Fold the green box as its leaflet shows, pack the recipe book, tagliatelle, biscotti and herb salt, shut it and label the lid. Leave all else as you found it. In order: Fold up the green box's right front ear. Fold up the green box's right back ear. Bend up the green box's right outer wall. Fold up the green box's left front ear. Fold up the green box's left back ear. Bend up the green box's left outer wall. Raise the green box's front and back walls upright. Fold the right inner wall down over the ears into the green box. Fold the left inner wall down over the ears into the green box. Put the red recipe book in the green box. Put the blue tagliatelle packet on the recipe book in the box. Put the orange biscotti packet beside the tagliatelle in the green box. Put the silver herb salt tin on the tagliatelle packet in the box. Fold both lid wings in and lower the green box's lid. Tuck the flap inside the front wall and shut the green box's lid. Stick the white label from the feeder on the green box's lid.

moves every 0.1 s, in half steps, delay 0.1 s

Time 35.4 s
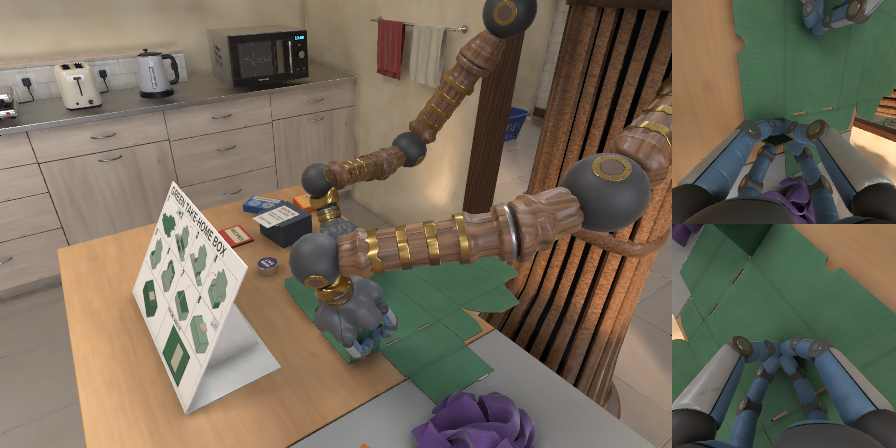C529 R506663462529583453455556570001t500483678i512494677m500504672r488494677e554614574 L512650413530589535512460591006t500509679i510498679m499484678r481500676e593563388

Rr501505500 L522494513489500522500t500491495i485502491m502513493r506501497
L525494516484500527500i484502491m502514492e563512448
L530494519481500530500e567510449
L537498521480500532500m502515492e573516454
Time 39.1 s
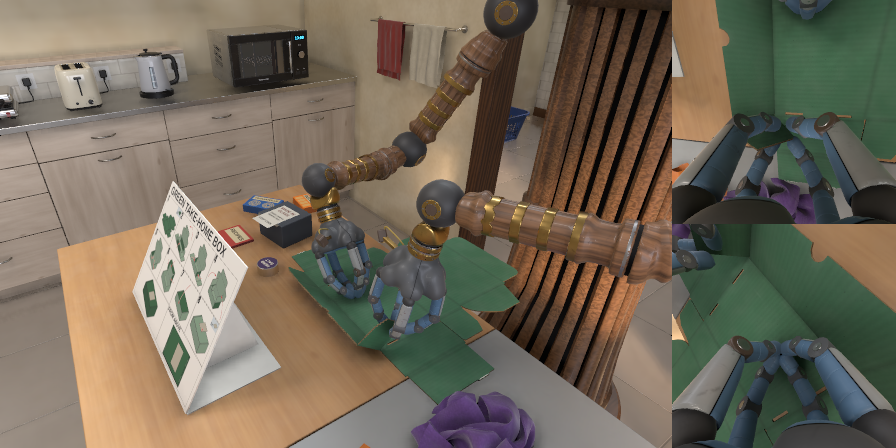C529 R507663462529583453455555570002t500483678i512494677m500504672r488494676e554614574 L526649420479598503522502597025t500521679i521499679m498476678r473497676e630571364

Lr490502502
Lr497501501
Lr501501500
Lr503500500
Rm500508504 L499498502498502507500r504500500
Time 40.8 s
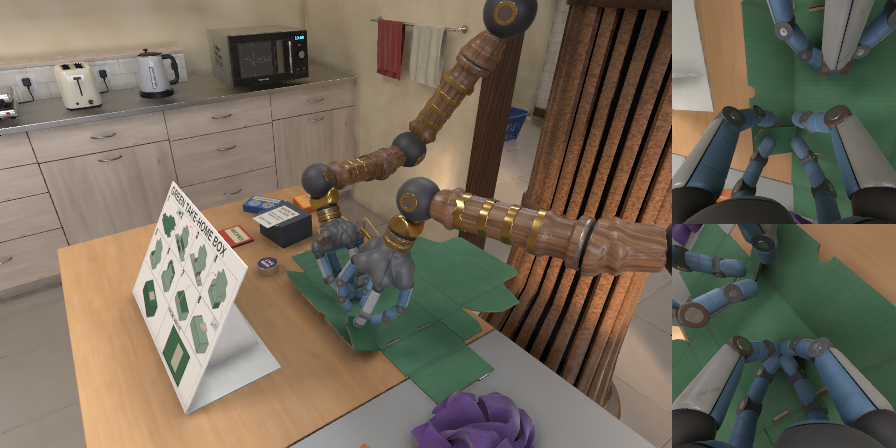C529 R507663462529583453455555570002t500483678i512494677m500504672r488494677e554614574 L511649431465594501523507597041t500530679i530499679m501469679r470500678e622574371

L568444467514502505500m499500500
L577450469518498504500
L589480483528480495500m499501500e608526479
L598510497538462486500e610548502
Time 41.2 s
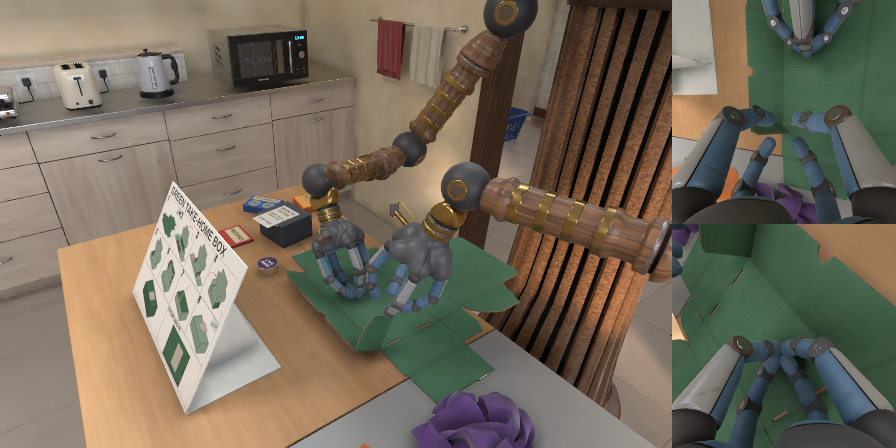C529 R507663462529583453455555570002t500483678i512494677m500504672r488494677e554614574 L527637425461592510523500597041t500530679i530499679m500469679r470500678e641573361

L602526504542454479500e610558516
L601532506541452475500m500501500e606558526
L602534508540452471500e602554533
Rm500508504 L597532507537454469500e599546536
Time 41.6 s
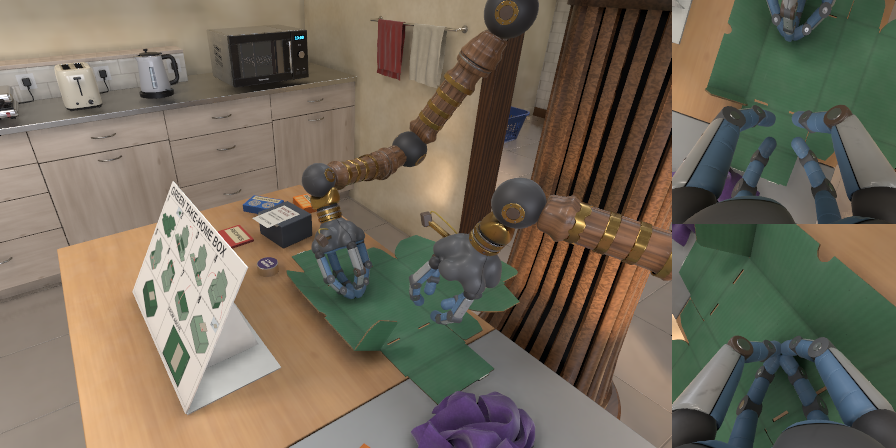C529 R507663462529583453455555570002t500483678i512494677m500504672r488494677e554614574 L549641426467591525490470595040t500530679i530499679m500470679r470500678e666585365

L585528506532460473500e583534534
L568524507525468477500e563522527
L538514504512482484500e531510515
hold
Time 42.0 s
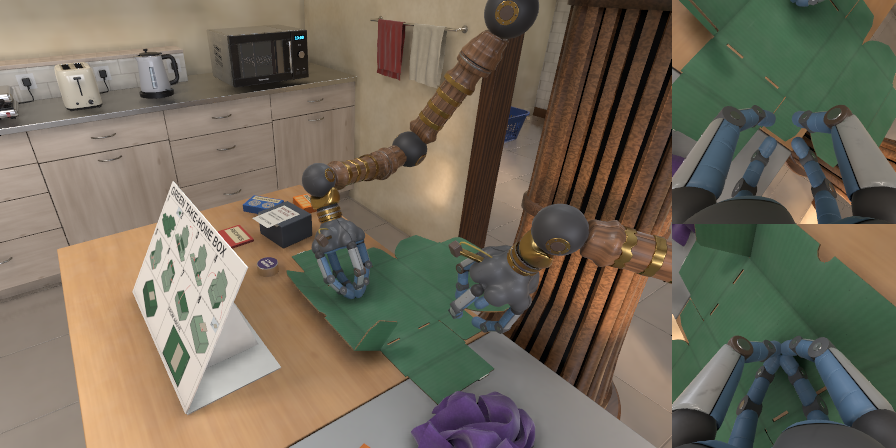C529 R507663462529583453455555570002t500483678i512494677m500504672r488494677e553614574 L569648428474588539454453575040t500530679i530499679m500470679r470500678e687594373

hold
L501500502
hold
L502516501
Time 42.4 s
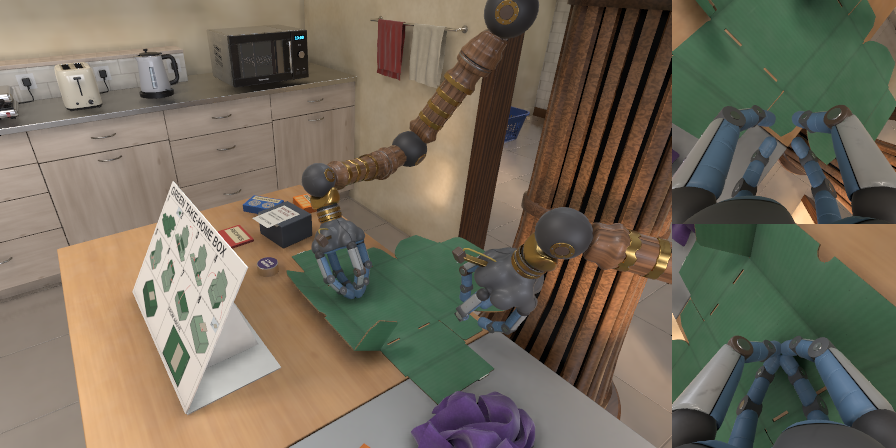C529 R507663462529583453455555570002t500483678i512494677m500504672r488494677e553614574 L569648428475589539453454575040t500530679i530499679m500470679r470500678e686593373

L504538499
L504544499
L502542499
L501532504500498500500
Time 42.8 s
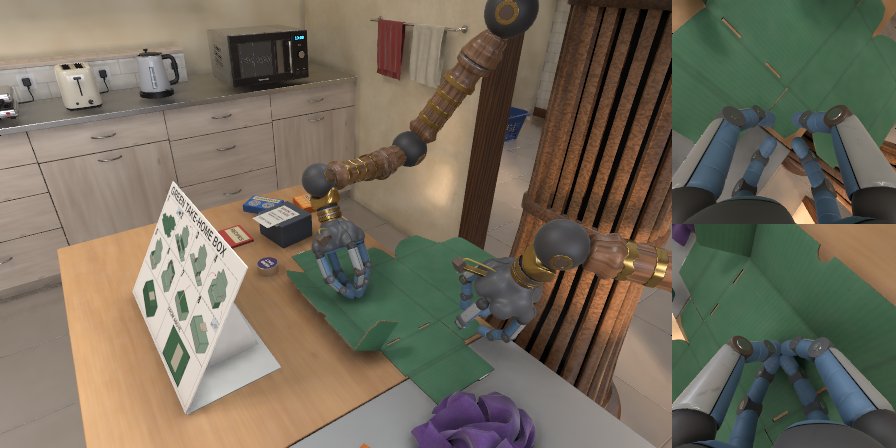C529 R507663462529583453455555570002t500483678i512494677m500504672r488494677e553614574 L570656428475589539453454575040t500530679i530499679m500470679r470500678e688596376

L498520507
L494510510500500500500
L493504512
L494502510
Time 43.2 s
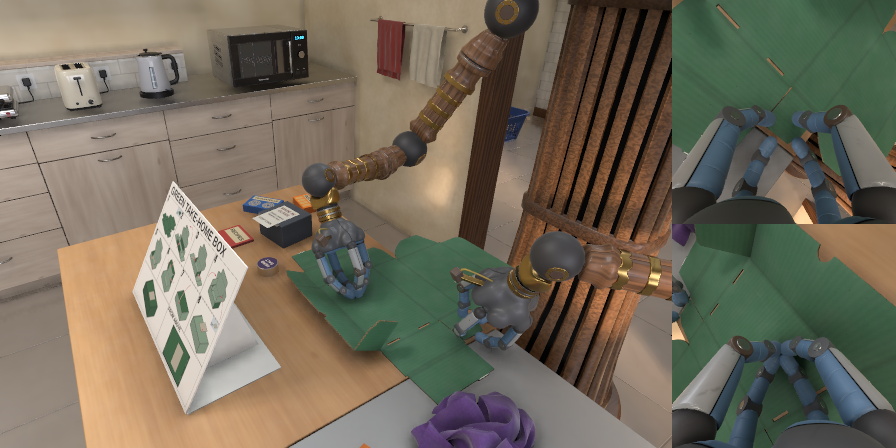C529 R507663462529583453455555570002t500483678i512494677m500504672r488494677e553614574 L569659429475588539452453574038t500530679i530499679m500472678r470500678e688597377

Lm500497501
Rm501508504
Lm500497502
Lm501496502
L499494504
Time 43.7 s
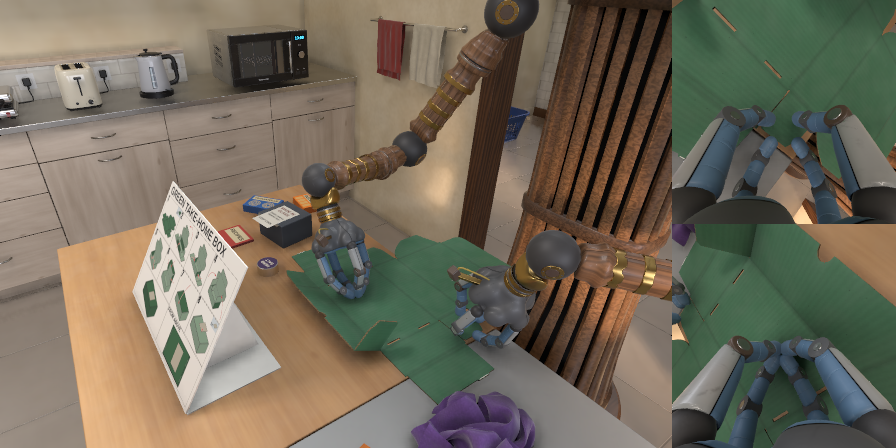C529 R507663462529583453455555570002t500483678i512494677m500504672r488494677e553614574 L568660430475589539452454574038t500530679i530499679m500472678r470500678e687598377

L496482507m501496502
L494472510502500501500m500498501e494494491
L495464512505500503500m500501499
L491460515507500504500
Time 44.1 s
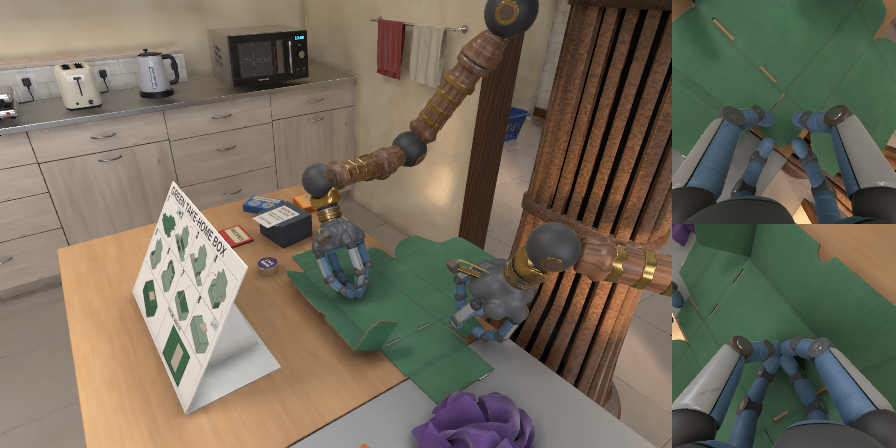C529 R507663462529583453455555570002t500483678i512494677m500504672r488494677e553614574 L568655432474588540452453574045t500530679i530499679m501465681r470500678e686597376

L487456522510500508500m499506497
L484458527512500507500m500509497
L483464531512500507500m500513496
L495472514509508510500m500513497
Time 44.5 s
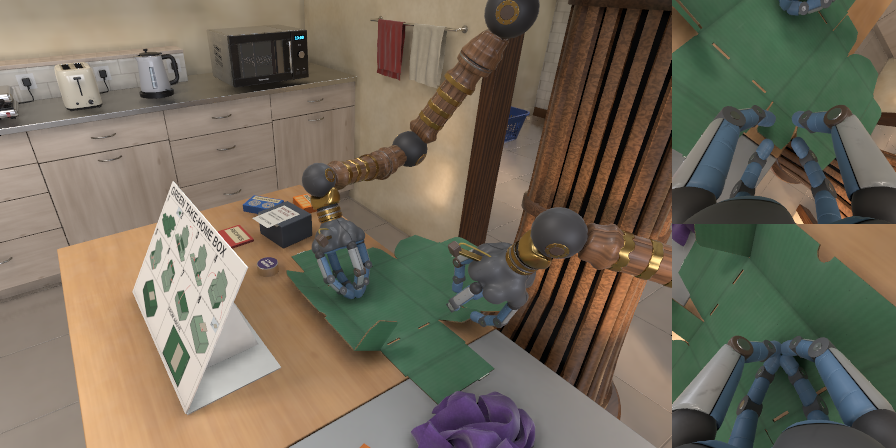C529 R507663462529583453455555570002t500483678i512494677m500504672r488494677e553614574 L565645435471584545454446571046t500530679i530499679m499464680r470500678e686597376

L512482484504518515500m500509498
L521498463498530523500m500501500
L525518460492542531500m500497501
L524530465486548535500m500495501e539472483
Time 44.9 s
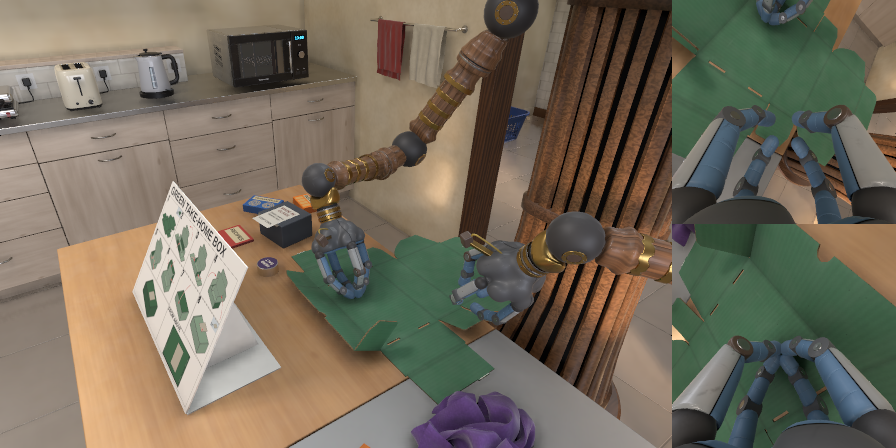C529 R507663462529583453455555570002t500483678i512494677m500504671r488494677e553614574 L568643431468580550476441577035t500530679i530500679m500475677r470500678e691595375

L522530467485548535500m500496501e533472485
L520530468486546533500m500498501e530478488
L519528472487542530500e525484493
Rm500508504 L513518480491528521500e515490496
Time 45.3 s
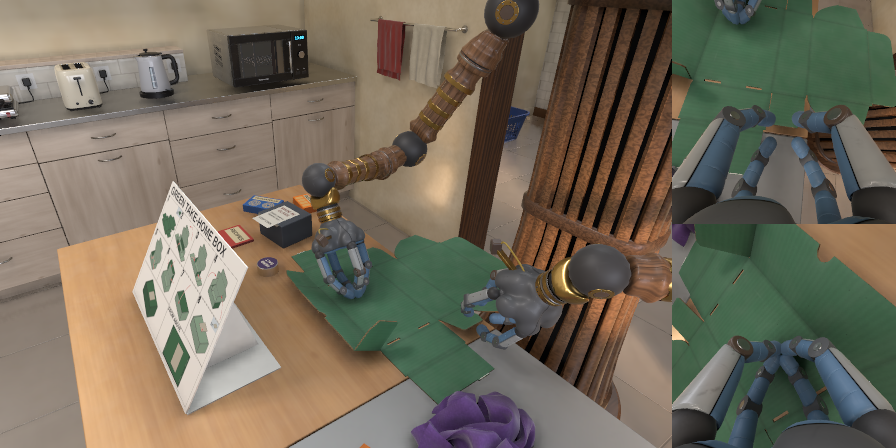C529 R507663462529583453455555570002t500483678i512494677m500504671r488494677e554614574 L573650424466577553520450585040t500530679i530500679m500470679r470500678e699589372

Rr500505500
L500502500498502501500
hold
Ri499503501
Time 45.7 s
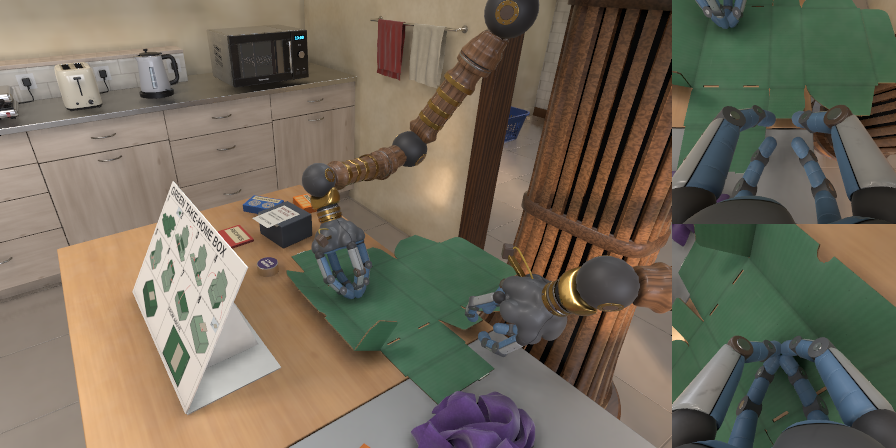C529 R507663462529583453455555570002t500483678i512494676m500504671r488494676e553614574 L574652422465577554530455584040t500530679i530500679m500470679r470500678e701588372

L501498502
hold
L499500502
hold
Ri500504500
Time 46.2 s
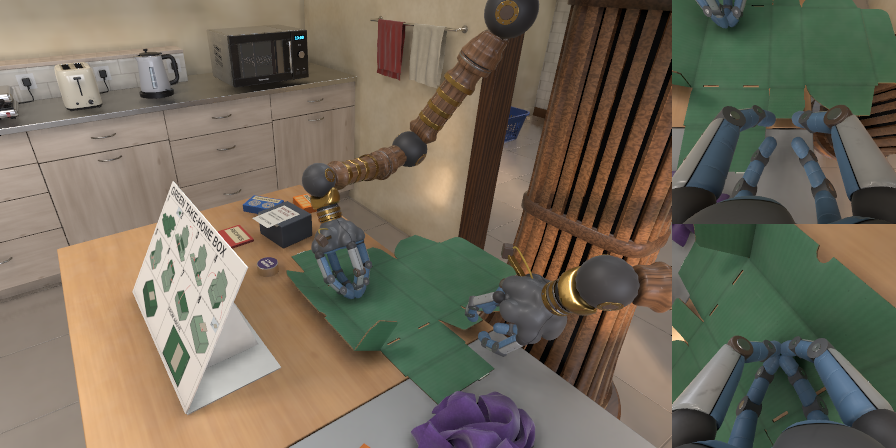C529 R506663462529583453455555570002t500483678i511494677m500504671r488494677e554614574 L574652422466577554530455584040t500530679i530500679m500470679r470500678e701588372

L501498502
hold
L499502504
L489516520
L477530537
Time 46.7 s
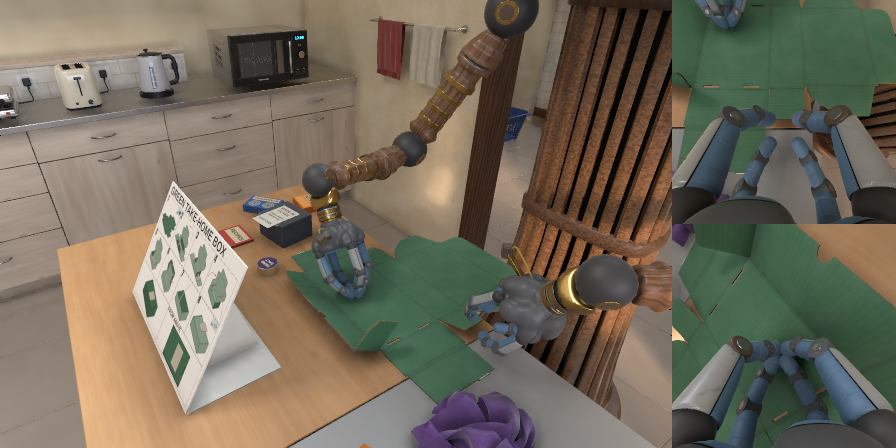C529 R507663462529583453455555570002t500483678i512494676m500504671r488494676e554614574 L574652422466577554530455584040t500530679i530500679m500470679r470500678e701588372

L473536545
L476534542
L486522526
L496506509
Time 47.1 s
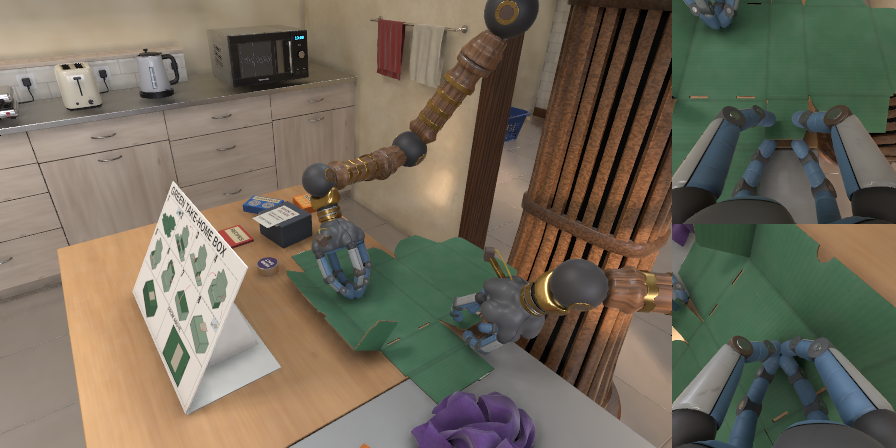C529 R507663462529583453455555570002t500483678i512494676m500504671r488494676e553614574 L568659431466577554530454584040t500530679i530500679m500470679r470500678e694594375

Lr499499501
Lm499497501r498499502
Lt500499500i499500500m499499501
L495490514484500502500t500495500i496500500m499503501r502499501
L491474527466498505500r503499501
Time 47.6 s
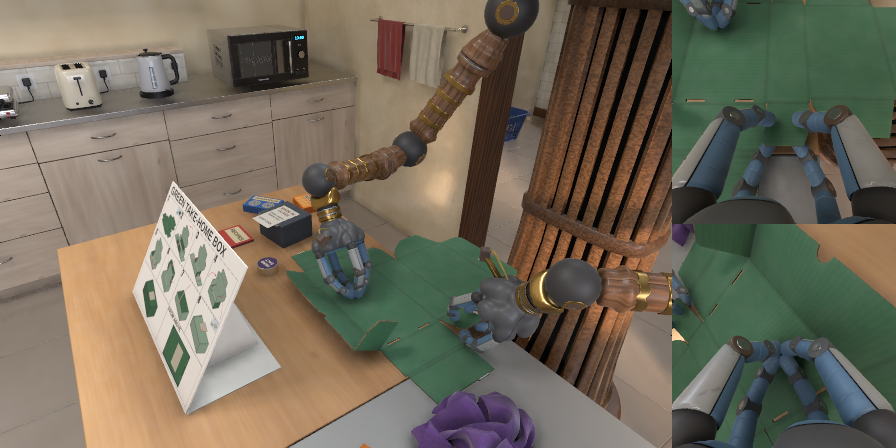C529 R507663462529583453455555570002t500483678i512494676m500504671r488494676e553614574 L568660432466577554530455584038t500529679i530500679m501472678r472501678e694594375

L486462535454496506500t500495500i496500500m500505500r505500500
L486462535450494507500t500495500i495500500m500500499r505500500
L485472537449490511500t500495500m500500499r506500499e429506496
L484480540448488514500t500495500i495501500r505500500e416512504
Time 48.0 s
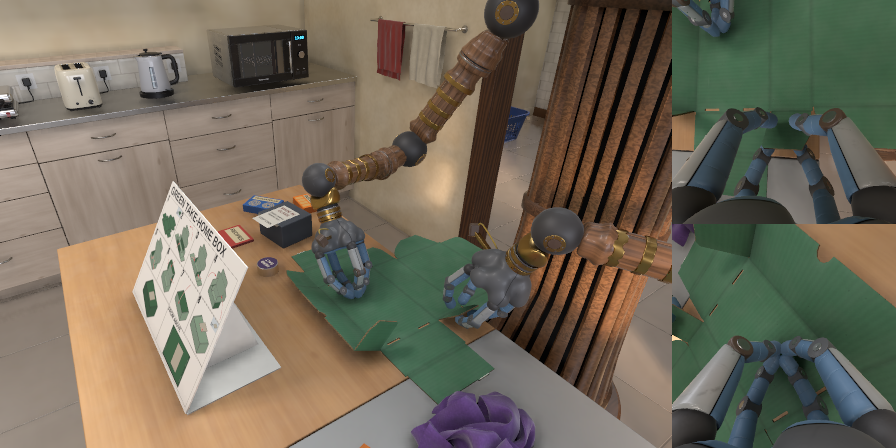C529 R507663462529583453455555570002t500483678i512494676m500504671r488494676e553614574 L565654437462588527529484594030t500523679i525499679m499474679r475500679e686595374

L485486537450488515500t500495500i495500500r505500500e419532530
L486488535454488514500t500495500i495500500r499500500e426544547
L492492525470490510500t500495500i495500500m501500500r499500499e448532537
Lt500495500i495500500
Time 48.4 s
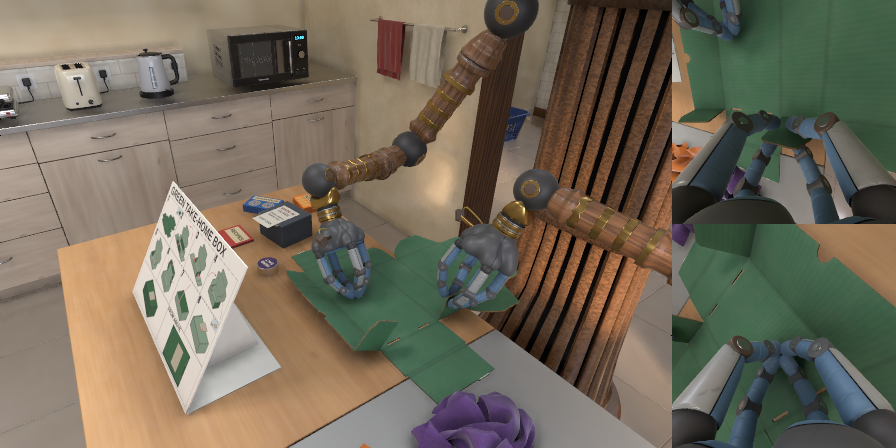C529 R507663462529583453455555570002t500483678i512494676m500504671r488494676e553614574 L561650443452587490520522596024t500517679i520500679m499473679r479500680e669600379

Lt500495500i495500500
Lt500495500i494500500r501501500
Rm500508505 L500500500t500495500i494500500
Lt500495500i494500499
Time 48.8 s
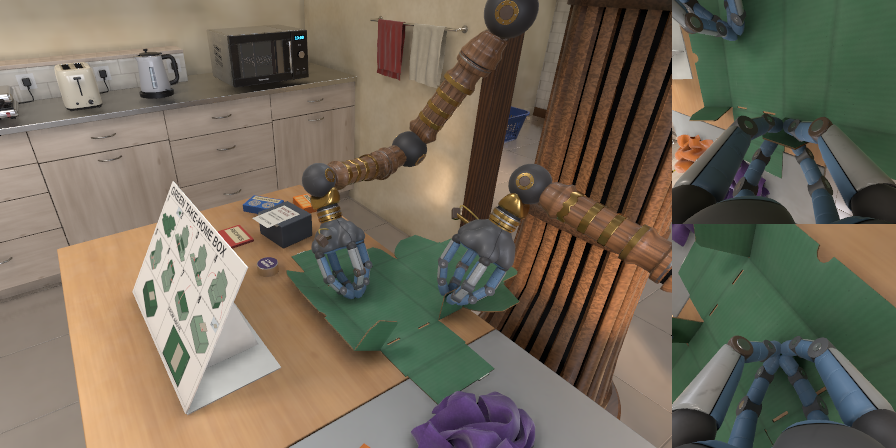C529 R507663462529583453455555570002t500483678i512494676m500504671r488494676e554614574 L561650444451586485518527595018t500511679i514500679m500473679r477499679e666602380

Li493501499
Rm500508504 Lt500497498i495501497m500503499r504501498
Lt500497497i493502496m500504498r506501497
Lt500495497i492502495m500506498r507501497
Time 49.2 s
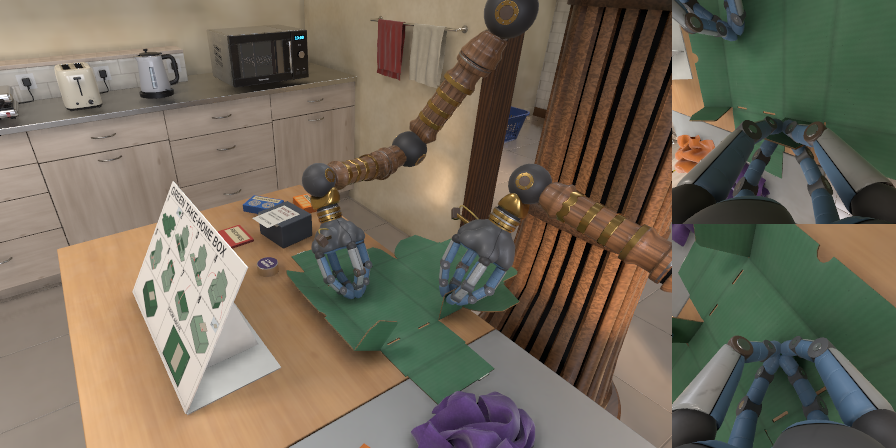C529 R507663462529583453455555570002t500483678i512494676m500504671r488494676e554614574 L561650444451586485518527595015t500508680i512498681m500474679r477499679e666602381

hold
Lt500494497i490502495m500506498r508500497
Lt500493497i489502494r508500497
Lt500493496i488503494m500505498r509500496
Lr508501496
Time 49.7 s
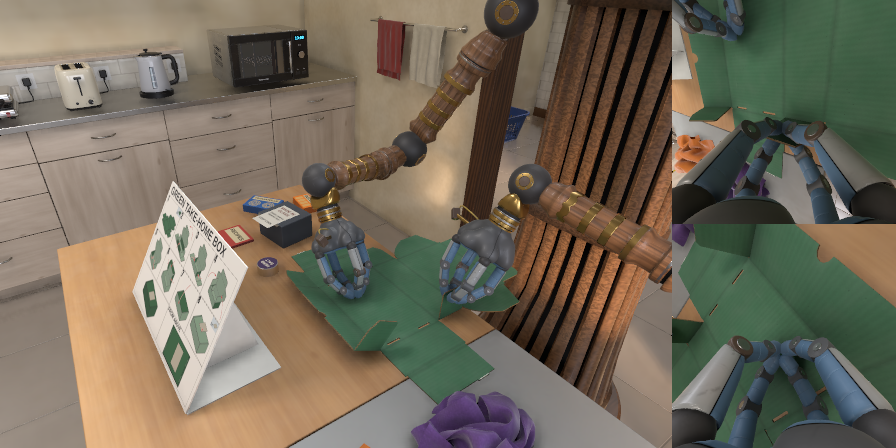C529 R507663462529583453455555570002t500483678i512494676m500504671r488494676e554614574 L561650444451586485518527595008t500507679i511497680m500480677r481499678e666602381

L500500500
Lm501504498
hold
L500500500
hold
L495498495503500495500r508502496
Rr501504501 L480494489513500478500
L470490481522500465500t500492496i487503493m501505498r509502496
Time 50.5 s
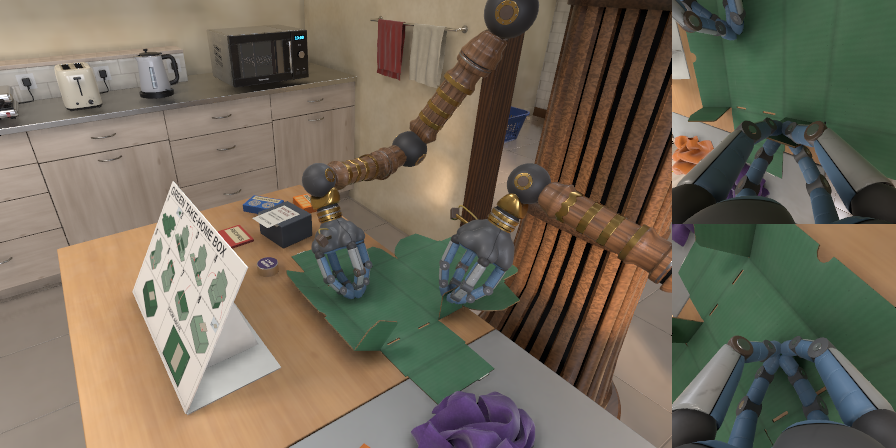C529 R507663462529583453455555570002t500483678i512494676m500504671r488494676e553614574 L560650444454588487519524595007t500507679i511497680m499480676r482499678e666602381

L463490479525500460500t500491495i486503492m501506498r510501495e442504513
L461494477525500460500t500490494i484503491m501506497r512501494e430496510
L461498477525500460500e428490509
Rr500505500 L461502477525502460500r512502493e423484506
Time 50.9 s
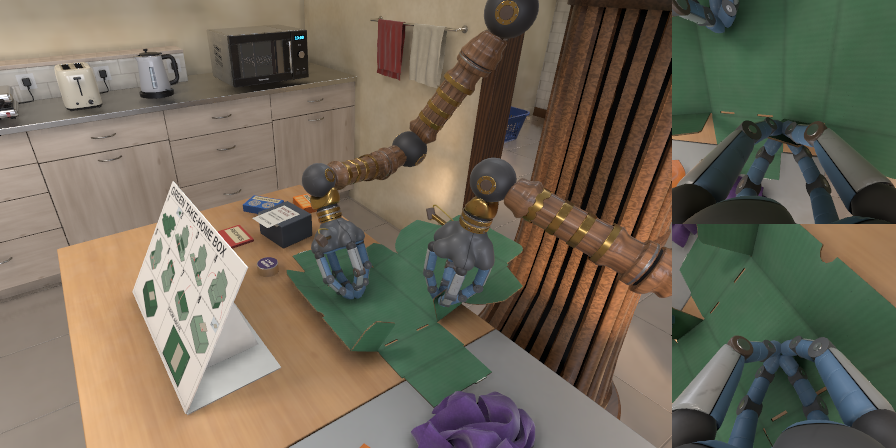C529 R506663462529583453455555570002t500482678i512494677m500504671r489494677e553614574 L554648440483598505522499597005t500507679i510498680m499483675r482499678e654603383

L459508478525504462500e420476503
L458516482524508465500r511503494e415462494
L459522484524516467500m501503499e409444483
L460524490526522472500r509504495e414448494
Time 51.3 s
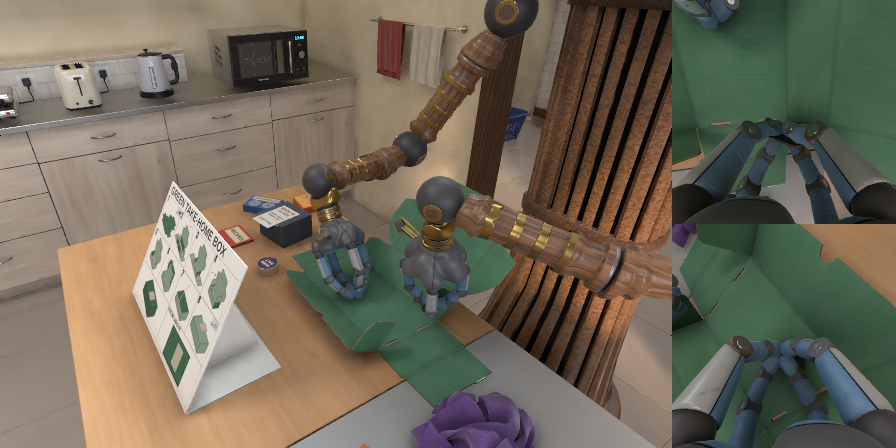C529 R506663462528583453455555570002t500482678i512494677m500504671r488494676e554614574 L547650436512596523524474594004t500507679i510498680m498483675r484498676e637597383

L463526500523528484500m503503499r510505495e429468513
L469528508521536494500r509505496e441480520
Rr501505501 L475528515521540501500e450486524
L479530516521538503500m506503498r510506495e453488527
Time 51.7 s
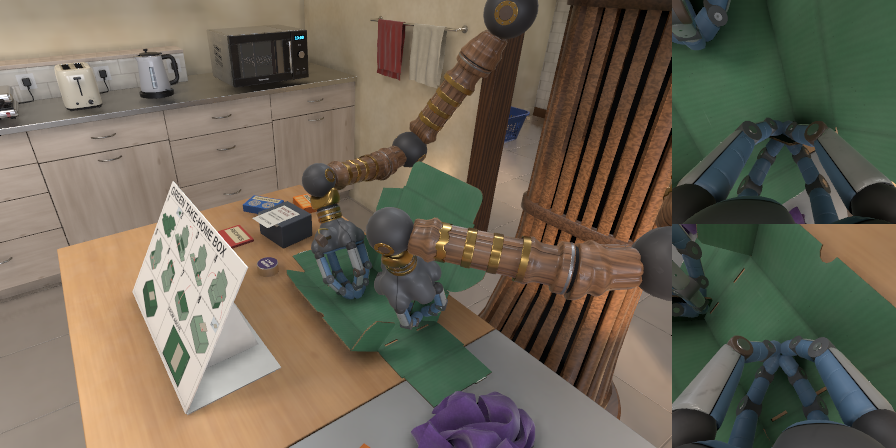C529 R506663462528583453455555570002t500482678i512494677m500504671r488494676e554614574 L540654436531589534541455579005t500508679i510497680m495483675r483498677e620588383

L481534515524532498500m505505497r510503494
L489526511518520497500r511503494
L505504503499494504500
L519484495484472510500
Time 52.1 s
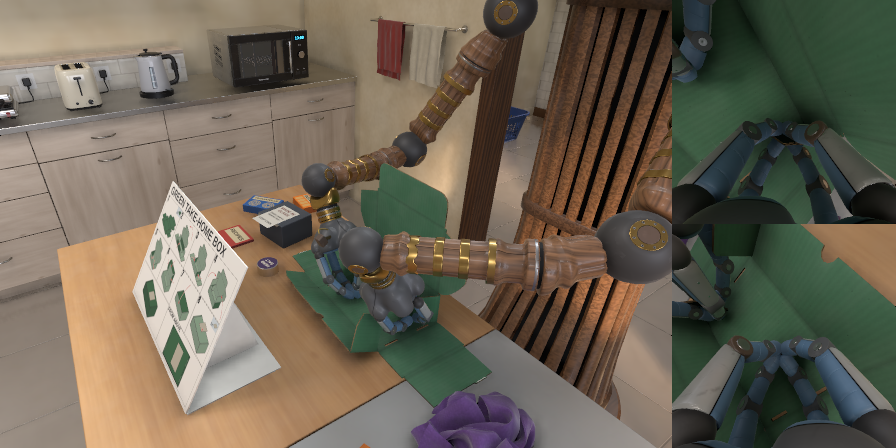C529 R506663462529583452455556570002t500482678i512494677m500504671r489493677e554614574 L536658438540584537553446565004t500507679i510497679m494483675r481497678e609585389

L529476492479466514500
L533476493477464514500
Rr500506500 L537476492479464514500m504505498r507505497e571520471
L537478492481464513500m503506497e568520476
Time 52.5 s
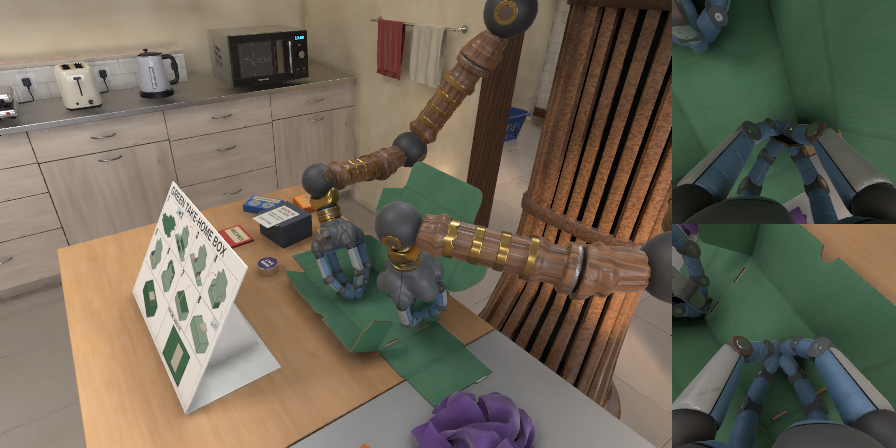C529 R506663462529583452455556570002t500482678i512494677m500504671r489493677e554614574 L541653435522593529538464585005t500507679i510497679m496483675r485496676e623589383

L535482493483464513500e565524487
L528486495487472512500e550520493
L514490498493486506500r507503496
hold
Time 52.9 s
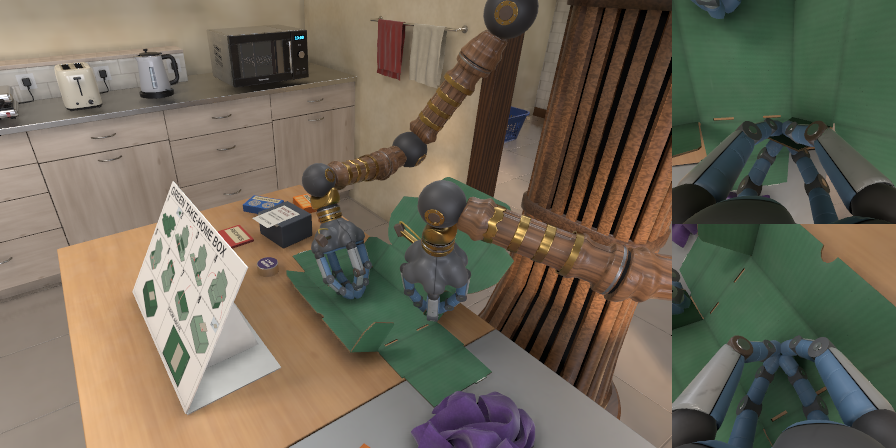C529 R506663462528583452455555570002t500482678i512494677m500504671r489494676e554614574 L548650434506598521519478596004t500507679i510497680m496484674r485497677e638594379

Lm502504498
hold
Lt500494497i491502495m501503499r504502498
Lt500499500i498500500m500501500r501500500
Rm501508505 Lt500501500i501500500m500499500r499500500
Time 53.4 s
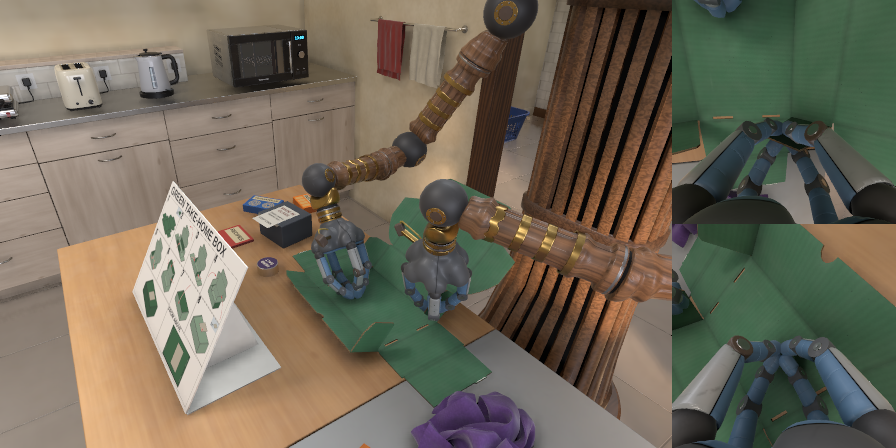C529 R506663462528583453455555570002t500482678i512494677m500504671r488493676e554614574 L547650434507598521519478596004t500507679i510497680m496484674r485497677e638594379

Lt500501500i501500500m500498500r499500500
Lt500502499i501500499m501497500r498500499
Ri498505500 Lt500502499i502500499m501497500r498500499
Lt500510499i509501499m502490502r491501500
